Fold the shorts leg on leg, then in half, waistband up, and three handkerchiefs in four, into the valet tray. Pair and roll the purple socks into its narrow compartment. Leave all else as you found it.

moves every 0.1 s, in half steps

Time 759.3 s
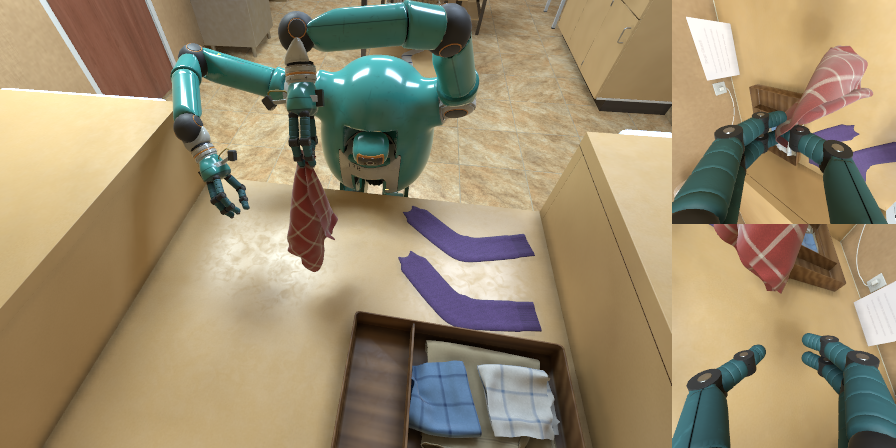C550 R431667405547567443473449418039t500471646i512528647m488528647e391619512 L484617390503582443521555580000t500502643i512495645m488494645e556576437

hold
hold
hold
hold
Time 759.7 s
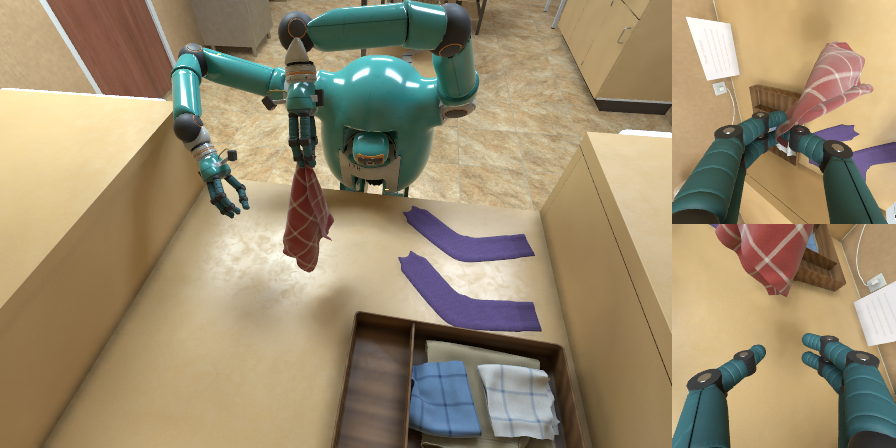C550 R431667405547567443473449418039t500471646i512528647m488528647e391619512 L484617390503582443521555580000t500502643i512495645m488494645e556576437

hold
hold
hold
hold
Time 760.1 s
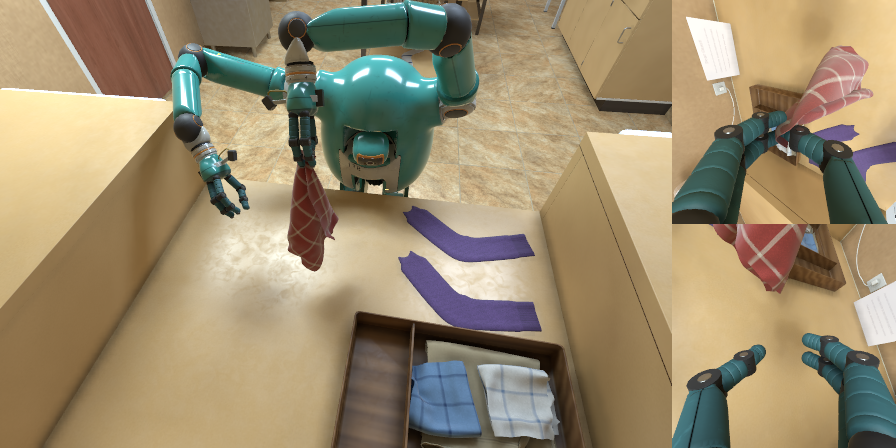C550 R431667405547567443473449418039t500471646i512528647m488528647e391619512 L484617390503582443521555580000t500502643i512495645m488494645e556576437

hold
hold
hold
hold
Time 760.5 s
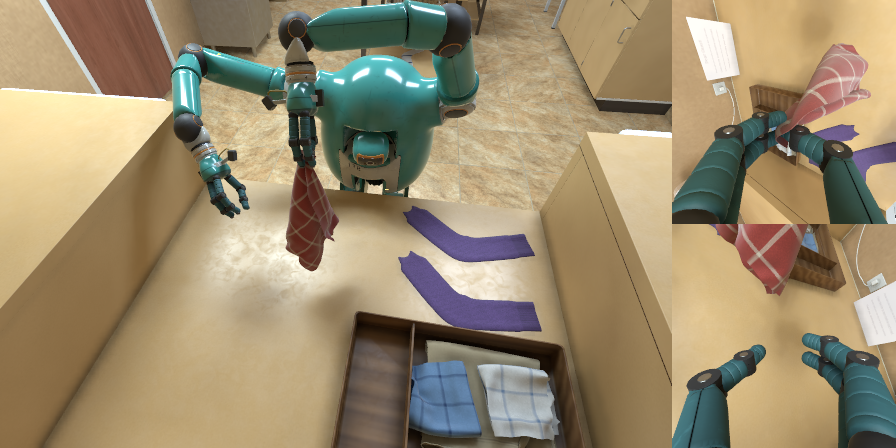C550 R431667405547567443473449418039t500471646i512528647m488528647e391619512 L484617390503582443521555580000t500502643i512495645m488494645e556576437

hold
hold
hold
hold
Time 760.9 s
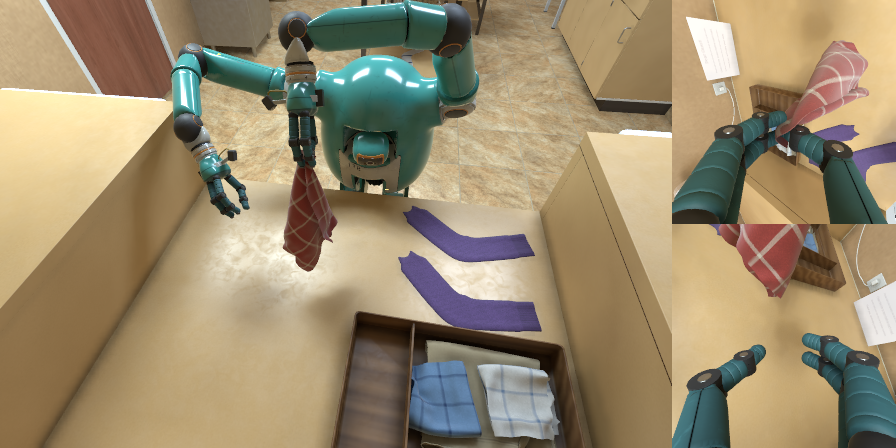C550 R431667405547567443473449418039t500471646i512528647m488528647e391619512 L484617390503582443521555580000t500502643i512495645m488494645e556576437

R509502496505504491500
R516506490509508482500t500501500
R521508486512512477500
R523508485514514476500i500499500m500499500
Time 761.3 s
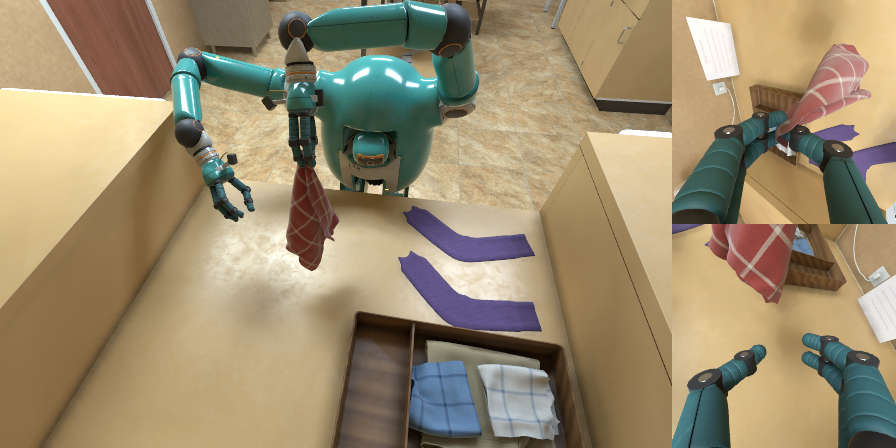C550 R435668403552564444461459417039t500472646i512528647m488528647e390621509 L484617390503582443521555580000t500502643i512495645m488494645e556576437

R525508486515514474500
R525510486515512474500t500501500
R525510486514514473500
R526510484514514473500
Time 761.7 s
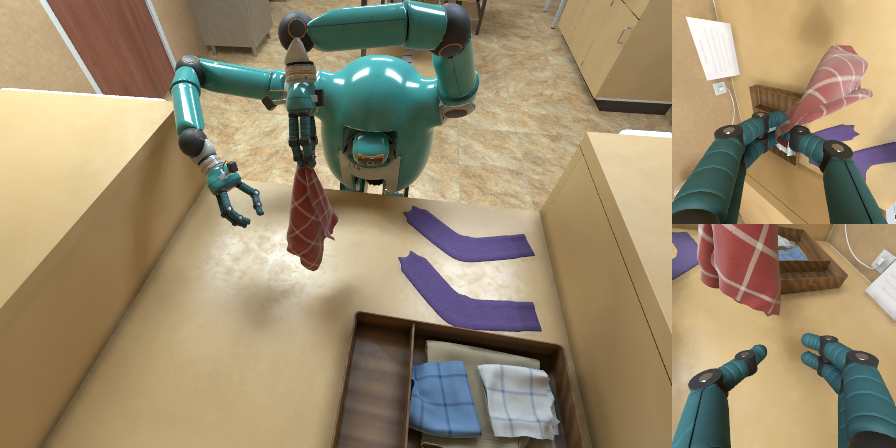C550 R440670400558560445447477419037t500472646i512527647m488527647e389624504 L484617390503582443521555580000t500502643i512495645m488494645e556576437

R528508485515514474500
R525508486514512476500i500499500m500499500
R522508487512512477500
R519508489511510479500
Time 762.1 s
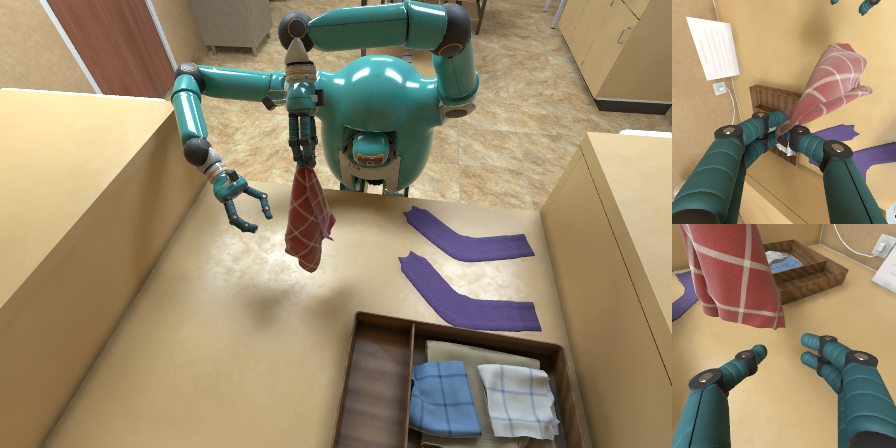C550 R446672397564554445437496423036t500473646i512526647m488526647e389627500 L484617390503582443521555580000t500502643i512495645m488494645e556576437

R512504495506506488500
R504502497
hold
R500500500500500500500
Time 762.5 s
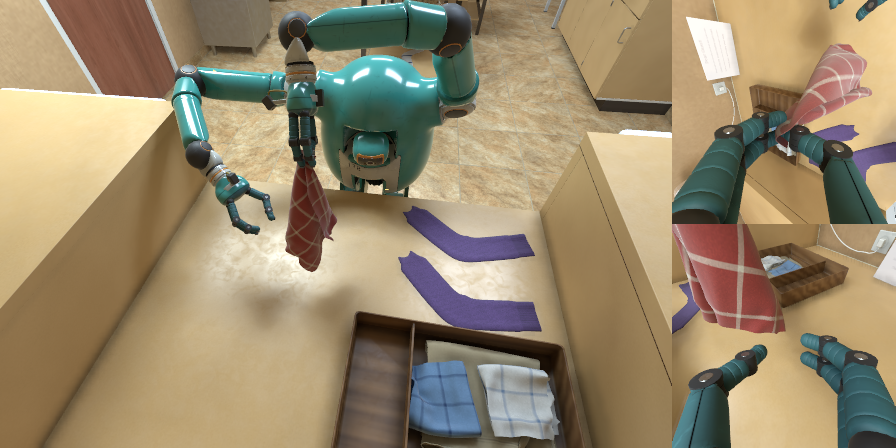C550 R447672396565553445436499424036t500473646i512526647m488526647e388628499 L484617390503582443521555580000t500502643i512495645m488494645e556576437

hold
hold
hold
hold
hold
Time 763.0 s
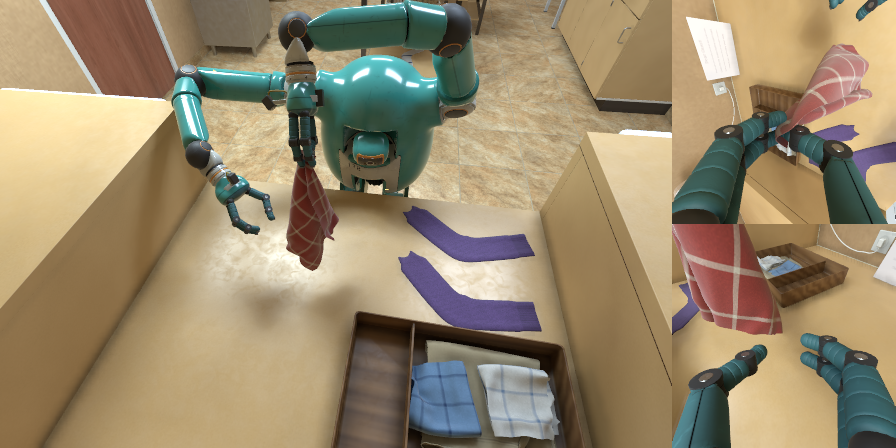C550 R447672396565553445435500424036t500473646i512526647m488526647e388628499 L484617390503582443521555580000t500502643i512495645m488494645e556576437

L502500501501502498500
R499498497 L502500501501504498500
R499498497500498500500 L504500502499506497500
R500496496500496500500 L504500502500506496500
